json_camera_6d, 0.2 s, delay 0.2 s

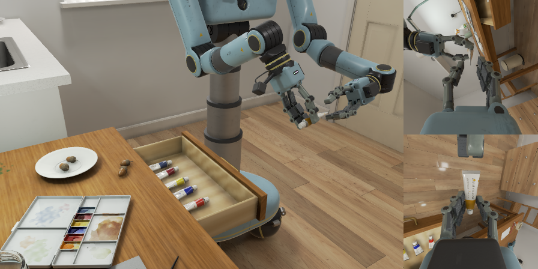R 264 -33 885, 49 87 7, 49 -20 -85, 23. L 335 -67 927, -79 40 -47, 38 91 14, 30. Camera 589, 0 -89 -45
{"right": {"position": [0.264, -0.033, 0.885], "rotation": [0.721, -0.451, 0.526, 0.491, -0.203, -0.847], "gripper": 0.023}, "left": {"position": [0.335, -0.067, 0.927], "rotation": [-0.485, 0.064, 0.872, 0.378, 0.915, 0.143], "gripper": 0.030}}

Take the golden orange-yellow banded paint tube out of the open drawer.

{"right": {"position": [0.264, -0.033, 0.885], "rotation": [0.722, -0.451, 0.525, 0.490, -0.203, -0.848], "gripper": 0.019}, "left": {"position": [0.315, -0.058, 0.916], "rotation": [-0.479, 0.066, 0.875, 0.375, 0.917, 0.136], "gripper": 0.024}}
